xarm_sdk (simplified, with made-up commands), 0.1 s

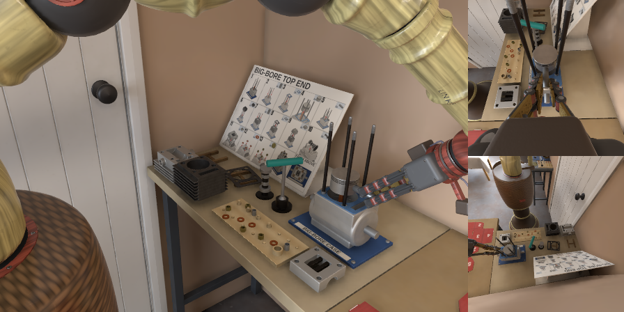R 663 -322 142, 20 67 -71, 96 -29 0, 14. Base. Camera -58 -507 562, 71 54 -44, 61 -79 0
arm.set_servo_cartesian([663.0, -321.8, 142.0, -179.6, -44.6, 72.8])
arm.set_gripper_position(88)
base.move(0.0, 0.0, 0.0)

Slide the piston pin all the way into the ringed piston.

arm.set_servo_cartesian([663.2, -319.9, 141.9, -179.6, -44.7, 72.8])
arm.set_gripper_position(52)
